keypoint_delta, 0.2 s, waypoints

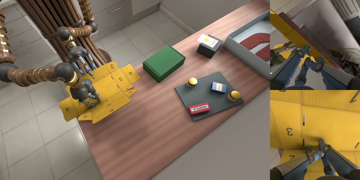R -321 763 348, 9 100 -1, 99 -9 -11, 0, tips 0 26 161, 22 7 187, -1 35 190, -33 4 190. L -362 747 533, 46 58 -67, -33 82 47, 0, tips 0 -27 161, 32 -1 190, -1 -36 190, -32 -2 189. Base. Camera 1575, -7 89 46, 100 8 0

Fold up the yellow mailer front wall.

R500509500499501500499501500t500501499i516497502m500497499r497501501 L514482480501500499501499499t500499499i500493500m500504499r501499500 B500500500
